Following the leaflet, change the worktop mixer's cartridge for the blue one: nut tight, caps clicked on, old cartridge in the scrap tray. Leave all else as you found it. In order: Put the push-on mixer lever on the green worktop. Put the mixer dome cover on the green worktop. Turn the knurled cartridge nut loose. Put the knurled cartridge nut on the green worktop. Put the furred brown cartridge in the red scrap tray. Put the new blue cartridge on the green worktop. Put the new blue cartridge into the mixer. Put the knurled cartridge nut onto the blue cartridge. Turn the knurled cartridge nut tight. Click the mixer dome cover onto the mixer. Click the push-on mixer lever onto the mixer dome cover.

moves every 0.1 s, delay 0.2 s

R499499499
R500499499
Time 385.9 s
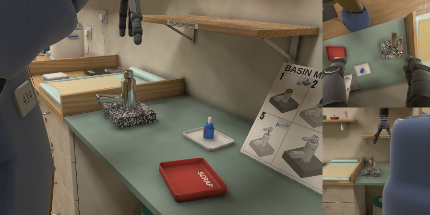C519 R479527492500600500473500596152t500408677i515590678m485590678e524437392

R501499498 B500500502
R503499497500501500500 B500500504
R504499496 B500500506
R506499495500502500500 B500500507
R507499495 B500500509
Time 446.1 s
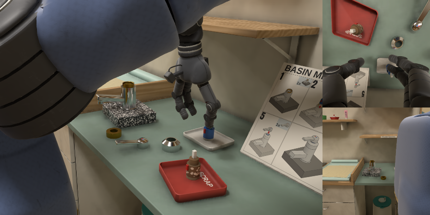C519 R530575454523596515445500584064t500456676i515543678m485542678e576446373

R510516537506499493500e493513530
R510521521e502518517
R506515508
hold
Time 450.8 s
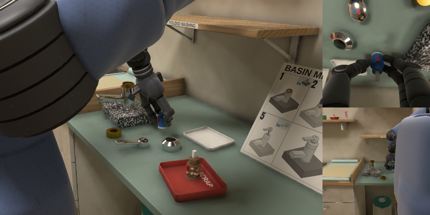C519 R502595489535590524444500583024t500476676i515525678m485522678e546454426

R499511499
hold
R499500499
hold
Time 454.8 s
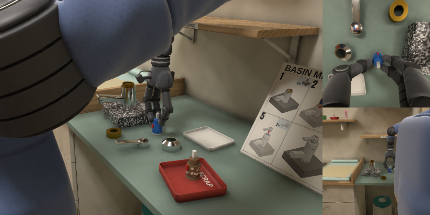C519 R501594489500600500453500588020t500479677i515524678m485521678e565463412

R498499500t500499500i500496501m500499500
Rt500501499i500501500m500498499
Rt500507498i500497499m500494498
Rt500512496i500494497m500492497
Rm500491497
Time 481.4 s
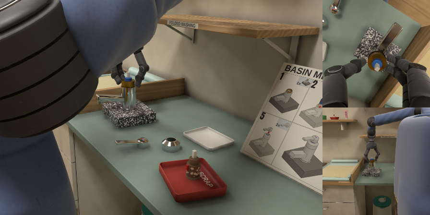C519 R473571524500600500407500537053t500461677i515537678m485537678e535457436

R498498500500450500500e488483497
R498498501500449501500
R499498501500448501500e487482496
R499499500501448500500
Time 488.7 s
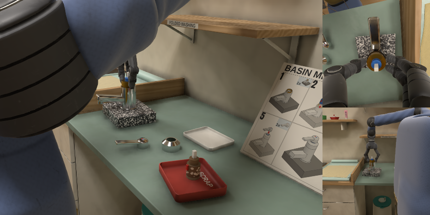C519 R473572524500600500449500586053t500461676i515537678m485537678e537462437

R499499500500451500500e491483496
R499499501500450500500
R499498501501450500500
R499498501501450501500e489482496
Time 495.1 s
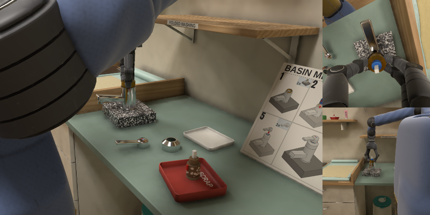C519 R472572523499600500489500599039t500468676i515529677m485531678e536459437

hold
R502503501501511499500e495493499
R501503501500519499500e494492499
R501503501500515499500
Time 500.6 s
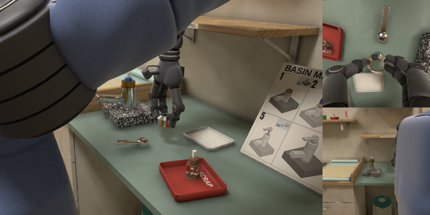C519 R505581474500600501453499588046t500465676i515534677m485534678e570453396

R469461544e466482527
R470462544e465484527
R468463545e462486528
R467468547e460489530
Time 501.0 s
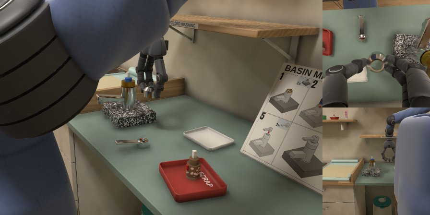C519 R492565493500600500453500588046t500465676i515534677m485534678e555444409

R465478550e457495535
R465487551e456501537
R469496543e462506533
R477500531e472507524
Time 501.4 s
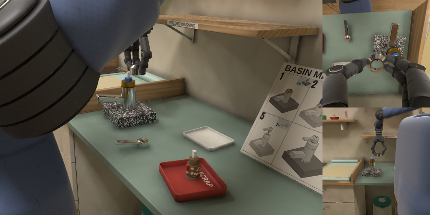C519 R479555515500600499453500588046t500465676i515534677m485534678e536440424

R488500516
hold
hold
hold
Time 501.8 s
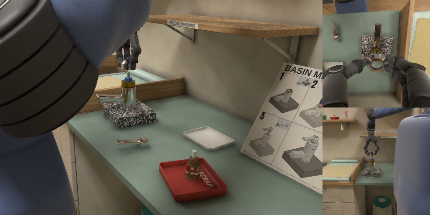C519 R473555524500600500453500588046t500465676i515534677m485534678e528442430

R499511498501500500500
R498523497
R499528497501500500500
R500525499
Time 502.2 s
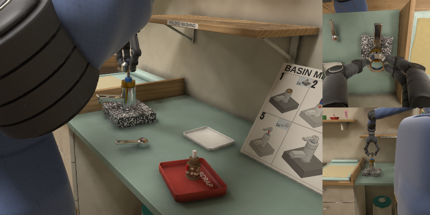C519 R473560523500600501453499588046t500465676i515534677m485534678e531445431

R500522499
R499518499e501510506
R499514499
R499511500
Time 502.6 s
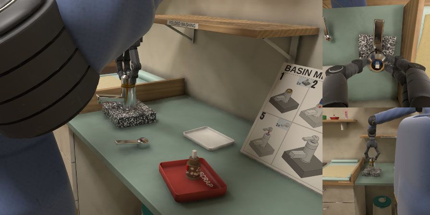C519 R473570523499600501453499588046t500466676i515534677m485534678e533451434

R499510499
R500512500
R500512500
R500511499
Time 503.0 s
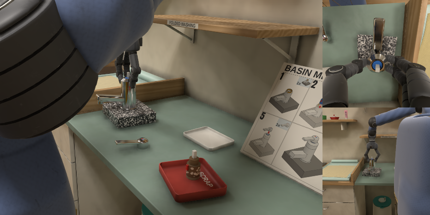C519 R473572523499600502453498588045t500466676i515534677m485534678e533452434

R500507499
R500502500
R500498500
R500496499
R500495499
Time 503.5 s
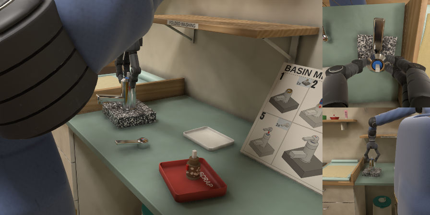C519 R473572523499600502453498588046t500466676i515534677m485534678e533452434

hold
hold
R500498499t500513497i500490498m500489498
R500499500t500499500i500499500m500499500
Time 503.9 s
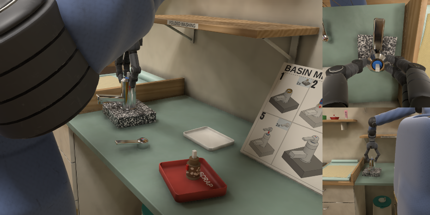C519 R473571523499600502453498588047t500465676i515535678m485535678e533451434

Rt500498500i500501500m500501500
Rt500498500i500503500m500503500
R500500499t500497500i500504500m500503500
R499497499t500494500i500506500m500506500
R499485499i500506500m500504500
R499472500t500496500i500503500m500503500e495484493
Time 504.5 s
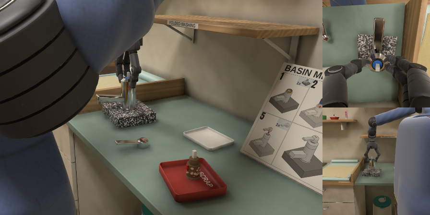C519 R473572523499600501453499588054t500462676i515539678m485538678e533451434

R499464499e493479491
R499463496i500499500e495481490
R503472485e506486485
R509485471499501500500e518491480
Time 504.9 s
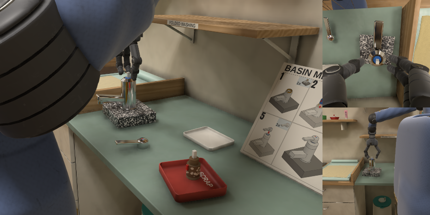C519 R473560523500600502453498588062t500457676i515543678m485542678e531443430

R514501455499502500500e532498475
R517514445499502500500e540504472
R518527443499502500500e542513475
R517536446e539519479
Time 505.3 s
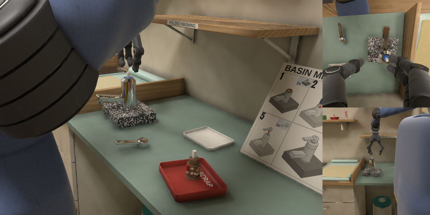C519 R478556508500600502455499589062t500457676i515542678m485542678e543441418

R515542450499501500500e536523483
R514544452499502500500e533525485
R514544452e531526486
R513543453499502500500e529526486
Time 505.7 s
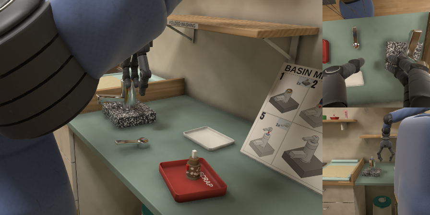C519 R484572485500600502457498590062t500457676i515542678m485542678e558449409

R511535461
R508526471499501500500
R503513485
R500504495
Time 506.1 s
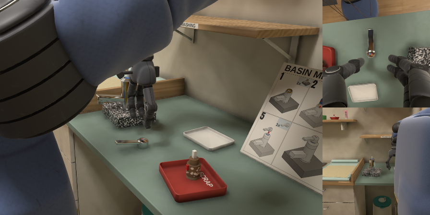C519 R490589467500600501459499591062t500457676i515542678m485542678e568458404

hold
hold
hold
hold
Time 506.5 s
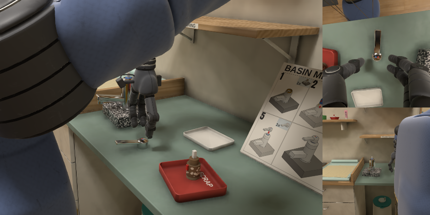C519 R490591464500600501460499591062t500457676i515542678m485542678e569459403

R498515500500498500500t500508500i500492500m500492500
R498530499500497499500t500512500i500488500m500488500e501521513
R498531499t500512500i500488500m500488500e501521513
R499521500t500511500i500488500m500488500e502515508
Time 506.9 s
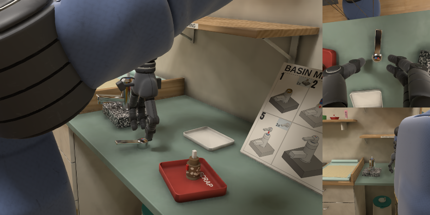C519 R490596464500600500458499591055t500461676i515538678m485538678e569461404

R498510500500500500500t500511500i500488500m500488500
R499503499t500502500i500498500m500498500
Rt500510497i500493498m500493498
Rt500519492i500485494m500487494
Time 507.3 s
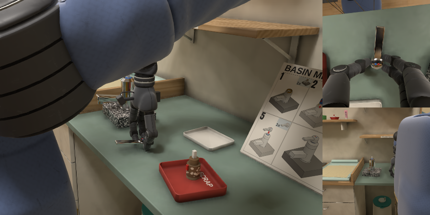C519 R490604464500600500457500590028t500474677i515526679m485524678e569467409

Rt500524490i500480493m500481493
Ri500480493m500483494
Rt500518493i500483495m500486496
Rt500516495i500486496m500489497
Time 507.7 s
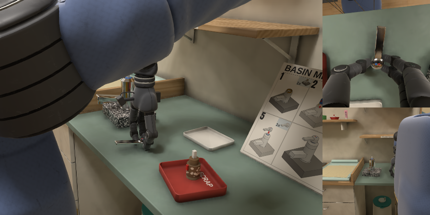C519 R490604464500600500457500590024t500476675i515525677m485522677e569468409

hold
R498499500m500488496
hold
hold
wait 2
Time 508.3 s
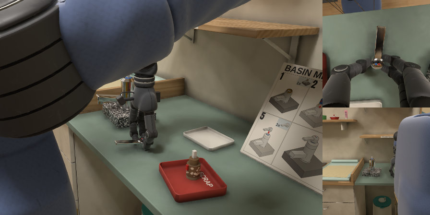C519 R490604464500600500457500590024t500476676i515525678m485522677e569468409

hold
R498499501
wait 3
R499488500
R498476500
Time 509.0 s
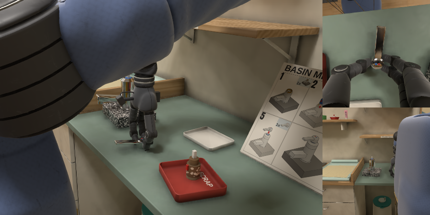C519 R490604464500600500457500590024t500476676i515525678m485522677e569468409

R497465504500499500500e497477488
R495460511t500517493i500484495m500487496e492474491
R491458524t500520492i500482494m500485495e486475499
R487458535t500522490i500480493m500483494e480478507
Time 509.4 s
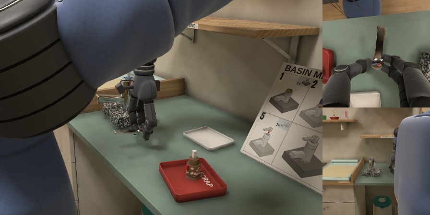C519 R489591466500600500456500590024t500476676i515525678m485522677e567458405

R485458542500499500500t500523490i500479493e476479512
R485458543i500479492e475479512
R485458541500499500500e474480513
R485459542500499500500e472482514
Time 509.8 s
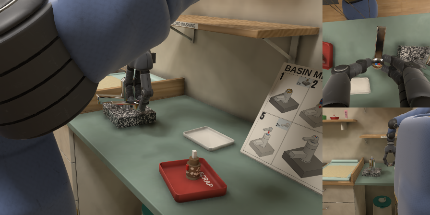C519 R485573483500600500455500590024t500477676i515525678m485522677e557448410

R484463545500499500500e469485517
R483469548e466489521
R482479551501499500500e464495527
R481489552e463501531
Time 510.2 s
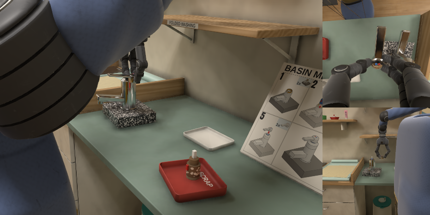C519 R479558502500600499454501589024t500477676i515525678m485522677e543441418

R484497544501499499500
R488500532
R494501517
hold
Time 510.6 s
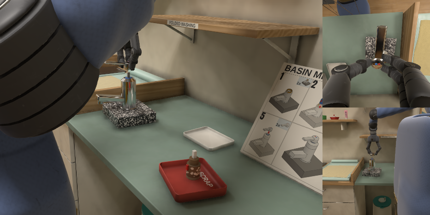C519 R473555521500600499453501588024t500477676i515525678m485522677e530442430

hold
hold
hold
hold
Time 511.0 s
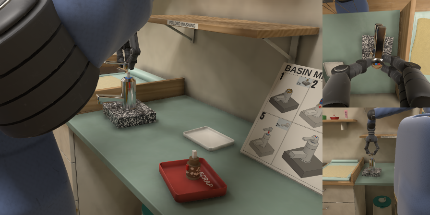C519 R473556523500600500453500588024t500477676i515525678m485522677e529442430

R499506499
R499512499500499500500
R499515499
R499513499
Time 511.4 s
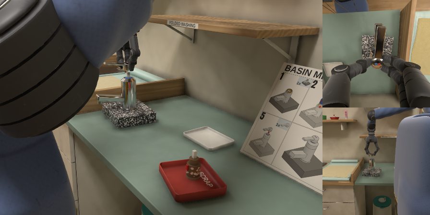C519 R473558523500600500453500588024t500477676i515525678m485522677e529443431

R498512499
R497511499e501507504
R497509499e500505503
R498509499
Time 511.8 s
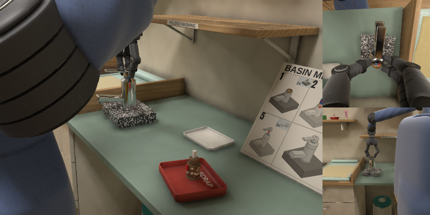C519 R473564523500600500453500588024t500477676i515524677m485522677e531447433

R498509499i500481493m500482493
hold
R498503499
R497499498
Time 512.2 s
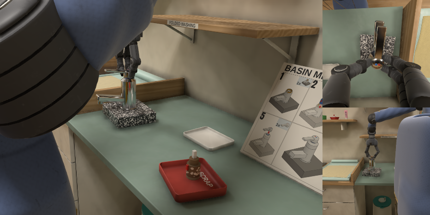C519 R473564523500600501453500588023t500477675i515525677m485522677e531447433

R497495498
R497492498
R497492498
hold
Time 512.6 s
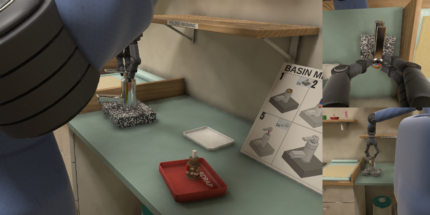C519 R473564523500600500452500588024t500477675i515525677m485522677e531446432

hold
R497496498t500512496i500490497m500491497
R497499499t500499500i500499500m500499500
Rt500498500i500501500m500501500
R498500498t500498500i500503500m500503500
R498500499t500497500i500504500m500504500
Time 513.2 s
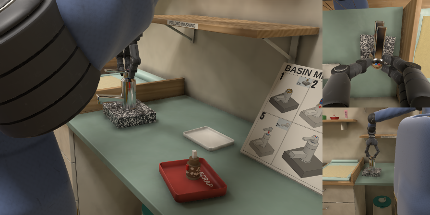C519 R473564523500600500453500588026t500475676i515526678m485523678e531446433

R498497499t500491500i500508500m500508500
R499487499t500483500i500516500m500519500
R499475499t500480500i500518500m500521500e495487494
R497468499m500515500e493483492
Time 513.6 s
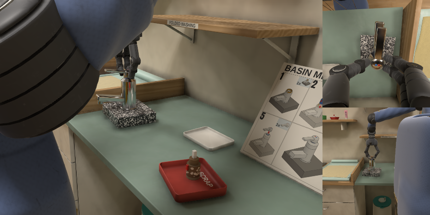C519 R473563522500600500452500588040t500469676i515532678m485530678e531446432

R492468497e492484493
R481479490m500502500e493490496
R469490483e492494500
R459489479e490494502
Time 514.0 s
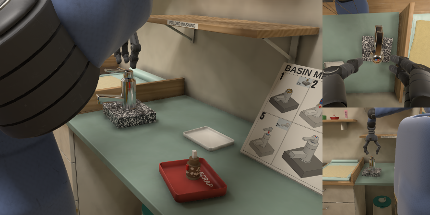C519 R472552522500600500452500588072t500452676i515547678m485547678e528440429

R456483477e487491501
R465477481e485484495
R478476489e482475488
R490483495e487481490
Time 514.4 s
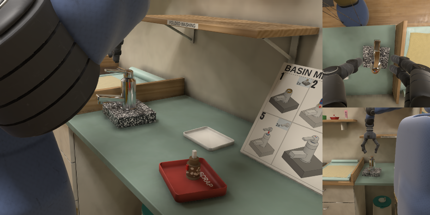C519 R454545513501600500452500588074t500451676i515548678m485548678e522433428

Re496494496
hold
hold
hold
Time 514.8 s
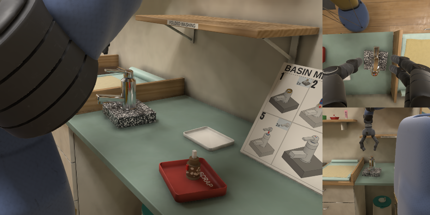C519 R450540512501600500452500588074t500451676i515548678m485548678e518428425

hold
R498498498
hold
hold
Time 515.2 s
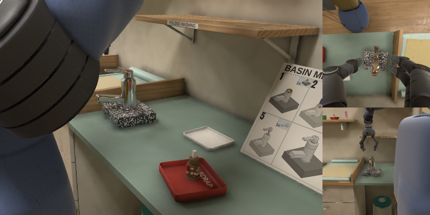C519 R451540512500600500452500588074t500451676i515548678m485548678e518428425

hold
R499499499
hold
hold
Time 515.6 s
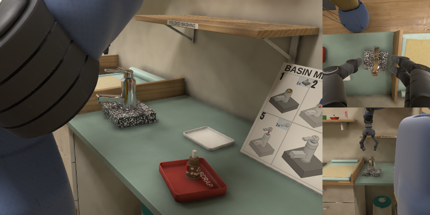C519 R451540511500600500452500588074t500451676i515548678m485548678e518428425

hold
hold
hold
hold
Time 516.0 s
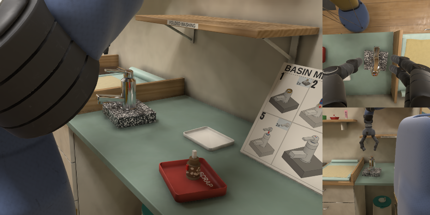C519 R451540511500600500452500588074t500451676i515548678m485548678e518428425

done
